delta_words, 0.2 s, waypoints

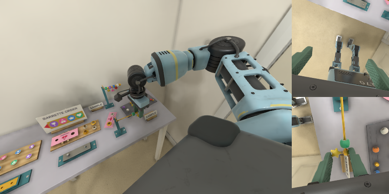R -38 389 330, -1 100 0, -61 -1 79, 34. L -262 109 8, 0 100 0, 80 0 60, 110. Base. Head -37 40. Camera 1350, 0 65 76, 100 0 0

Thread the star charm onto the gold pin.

R left 5 up 1 near 3 tipaway 0 close 5 L right 0 E501500
